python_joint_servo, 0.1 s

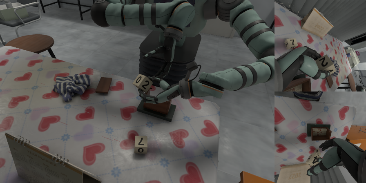R joints 95 19 -67 104 104 -139 18, 480 32 210, 77 -51 -38, -6 54 -84, 72, tips 13 -3 105, 18 82 105, 4 82 106. L joints 62 53 -54 92 135 -41 67, 547 37 176, -34 -94 -4, -78 26 57, 38, tips 13 -14 105, 17 -64 105, 3 -65 105. Torso joints 185. Base. Camera 963 171 530, -70 -28 -66, -39 92 3
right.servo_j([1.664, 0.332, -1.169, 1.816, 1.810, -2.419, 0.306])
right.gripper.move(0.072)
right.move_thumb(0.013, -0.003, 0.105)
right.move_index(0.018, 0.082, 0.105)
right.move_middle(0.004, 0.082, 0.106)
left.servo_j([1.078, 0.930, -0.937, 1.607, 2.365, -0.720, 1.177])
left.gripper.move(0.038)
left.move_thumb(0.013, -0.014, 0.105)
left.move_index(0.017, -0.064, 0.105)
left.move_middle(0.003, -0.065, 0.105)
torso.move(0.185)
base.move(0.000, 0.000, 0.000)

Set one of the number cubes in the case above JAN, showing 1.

right.servo_j([1.600, 0.313, -1.152, 1.797, 1.655, -2.393, 0.115])
left.servo_j([1.081, 0.933, -0.941, 1.614, 2.357, -0.706, 1.186])
left.gripper.move(0.023)
left.move_thumb(0.014, -0.025, 0.103)
left.move_index(0.017, -0.056, 0.104)
left.move_middle(0.003, -0.061, 0.105)
